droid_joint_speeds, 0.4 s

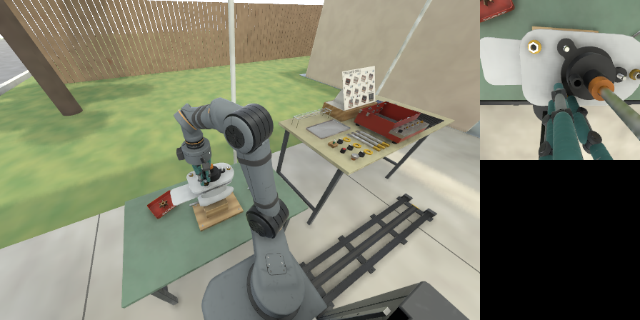R joints 23 -46 11 101 -24 80 -45, 503 60 327, 1 -1 -100, 71 -70 1, 22. Torso joints 644. Base. Camera 17 129 865, 66 -33 -67, -45 -89 0

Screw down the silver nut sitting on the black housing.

[0.08, 0.06, 0.03, -0.03, 0.00, 0.01, -0.14, 0.84, 0.000, 0.000, 0.000, 0.002]
